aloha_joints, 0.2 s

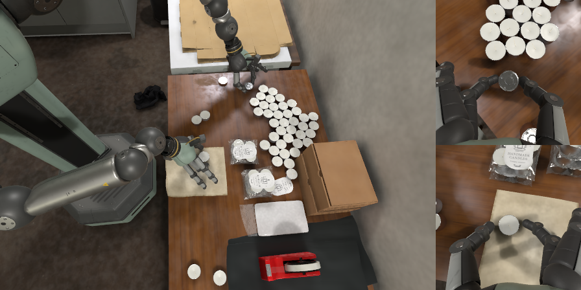R joints 43 -11 -61 71 -47 -55 149, 516 286 774, 33 47 -82, 84 -55 2, 50, tips 0 -35 145, 23 103 129, 0 33 147, -23 103 129. L joints -24 108 -34 95 2 4 -165, 457 636 769, 54 1 -84, 0 -100 -1, 34, tips 0 27 145, 23 -93 136, 0 -24 147, -23 -93 136. Torso joints 675. Camera 713 79 1519, -22 33 -92, 78 63 4
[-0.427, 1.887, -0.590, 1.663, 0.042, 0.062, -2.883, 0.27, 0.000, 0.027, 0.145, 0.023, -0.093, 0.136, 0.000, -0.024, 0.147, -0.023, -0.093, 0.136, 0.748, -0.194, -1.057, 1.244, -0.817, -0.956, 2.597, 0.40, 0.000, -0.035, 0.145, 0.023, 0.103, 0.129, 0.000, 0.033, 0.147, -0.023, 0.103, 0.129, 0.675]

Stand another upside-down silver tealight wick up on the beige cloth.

[-0.377, 1.949, -0.647, 1.701, 0.057, 0.078, -2.835, 0.15, 0.000, 0.024, 0.144, 0.023, -0.093, 0.136, 0.000, -0.020, 0.146, -0.023, -0.093, 0.136, 0.736, -0.198, -0.995, 1.290, -0.889, -0.994, 2.628, 0.40, 0.000, -0.034, 0.145, 0.023, 0.102, 0.130, 0.000, 0.033, 0.147, -0.023, 0.102, 0.130, 0.675]
